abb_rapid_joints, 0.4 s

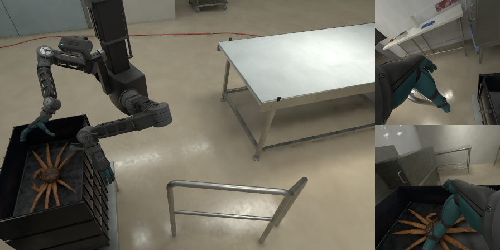R joints 120 30 -122 116 -138 49 -26, 573 9 1111, 30 65 -70, 91 -41 1, 96, tips 15 -36 107, 21 130 107, 4 131 108, -13 131 104. L joints 4 117 0 125 84 -95 129, 397 476 1131, 10 -3 -99, 6 -100 4, 96, tips 15 12 123, 21 -106 124, 4 -106 125, -13 -107 122. Torso joints 367. Base. Camera 493 1262 2171, -44 -54 -71, -77 63 0
T_ROB_R: MoveAbsJ [120.0,30.0,-122.1,116.1,-137.9,49.2,-26.3], vmax, fine, tool0;
T_ROB_R: g_MoveTo 96.0;
T_ROB_R: Set_thumb [14.6,-36.2,106.7];
T_ROB_R: Set_index [21.0,129.8,107.2];
T_ROB_R: Set_middle [4.0,130.7,108.2];
T_ROB_R: Set_ring [-12.7,131.1,104.4];
T_ROB_L: MoveAbsJ [3.5,116.8,0.2,125.4,83.9,-95.4,129.2], vmax, fine, tool0;
T_ROB_L: g_MoveTo 96.0;
T_ROB_L: Set_thumb [15.0,12.0,123.1];
T_ROB_L: Set_index [21.1,-105.7,124.2];
T_ROB_L: Set_middle [4.0,-106.2,125.3];
T_ROB_L: Set_ring [-12.6,-106.9,121.6];
Set_torso [367.2];
Set_base [0.0,0.0,0.0];

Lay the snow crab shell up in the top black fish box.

Stop;
